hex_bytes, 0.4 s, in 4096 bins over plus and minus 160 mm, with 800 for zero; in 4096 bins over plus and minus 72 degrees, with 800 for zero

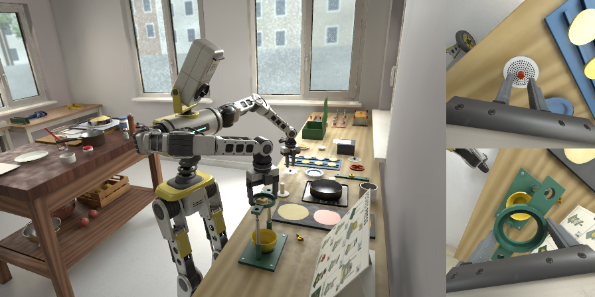R 113 576 998, 0 100 0, 92 0 38, 91. L 362 761 1708, 0 100 0, 96 0 30, 28. Base. Camera 807, -2 35 94, 100 6 0

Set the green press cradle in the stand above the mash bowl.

7FE80290E800800800432800800800800800800BEC800800800
